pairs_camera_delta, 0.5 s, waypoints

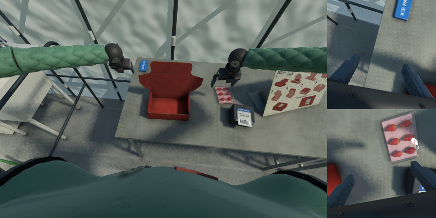R 348 -143 851, 1 43 90, 100 -2 0, 110. L -232 -234 884, 3 14 99, 100 5 -3, 82. Base. Head 3 60. Camera 832, 0 -50 -87

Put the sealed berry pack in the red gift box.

R: position x=+69 y=-29 z=+82 rotation rx=-4.1 ry=-1.0 rz=-0.6 | L: position x=+40 y=-115 z=+87 rotation rx=-12.4 ry=-0.9 rz=+0.8 | base forward=+0 left=+0 turn_left=+0.0 | head pan=-0.1 tilt=-0.1
